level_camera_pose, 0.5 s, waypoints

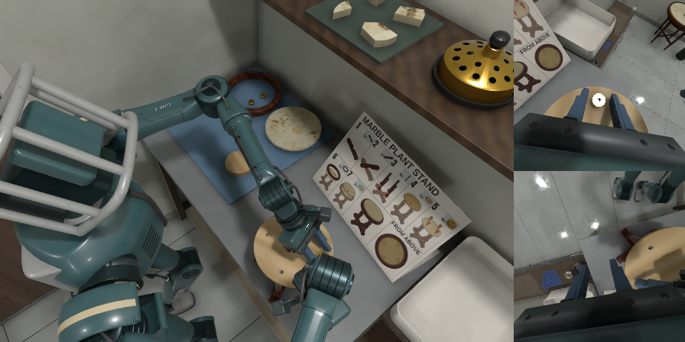R 115 791 182, 0 100 -1, -57 1 82, 38. L 150 837 317, 54 75 -37, -56 -1 -83, 38. Base. Camera 1073, -1 83 56, 100 1 0
R529698295500600499443501582038 L537709329554575463444499417038 B500500500

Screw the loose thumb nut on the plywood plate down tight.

R533702313505600508440496580038 L532700346561577482476497403044
